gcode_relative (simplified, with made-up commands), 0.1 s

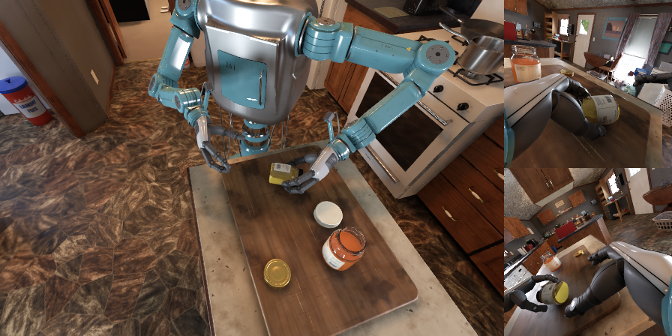R 457 161 99, -16 92 -34, 98 17 0, 96, tips 15 -12 123, 21 106 124, 4 106 125. L 420 318 53, 30 -76 -57, -95 -29 -10, 63, tips 15 -7 125, 21 -84 126, 4 -86 125. Camera 818 404 576, -55 -28 -79, -48 88 2

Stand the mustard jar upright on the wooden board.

T2 G91 G1 X0.0 Y0.0 Z0.0 A0.0 B0.0 C0.0 S44.7
T2 M100 (thumb) 0.0 -3.8 0.0
T2 M100 (index) 0.0 5.7 0.0
T2 M100 (middle) 0.0 4.2 0.0
